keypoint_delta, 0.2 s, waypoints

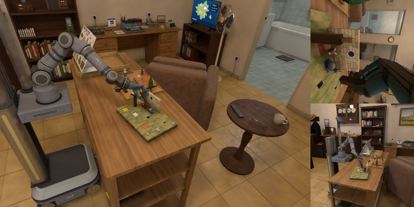R -40 610 914, 55 66 -51, 77 -19 60, 13, tips 13 25 105, 18 50 106, 4 50 105. Base. Camera 752, 2 58 82, 100 -4 0

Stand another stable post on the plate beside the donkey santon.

R502541476517493507497497492t500506499i500496499m500498500 B500500500
